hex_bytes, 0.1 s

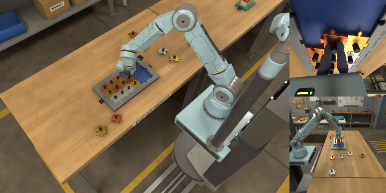R -71 1017 798, 1 100 0, 89 -1 -45, 13. Base. Camera 1060, 1 84 55, 100 -1 0

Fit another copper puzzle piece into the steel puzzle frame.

7FE80681C800800800FFF800800800
